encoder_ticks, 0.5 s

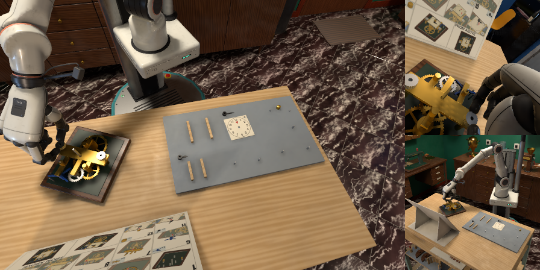R joints 56 9 115 12 22 -29, 422 -467 67, 1 0 -100, 67 -74 1, 7, tips 18 46 154, 28 84 157, 9 64 102, -14 59 90, -31 58 81. Torso joints 391. Base. Camera 870 -300 661, -38 30 -87, 55 83 5
2690,2154,3355,2184,2303,1717,7,18,46,154,28,84,157,9,64,102,-14,59,90,-31,58,81,391,0,0,2048

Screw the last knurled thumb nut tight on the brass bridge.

2688,2153,3357,2181,2301,1722,15,22,40,154,27,90,156,9,64,101,-14,59,91,-30,58,80,391,0,0,2048
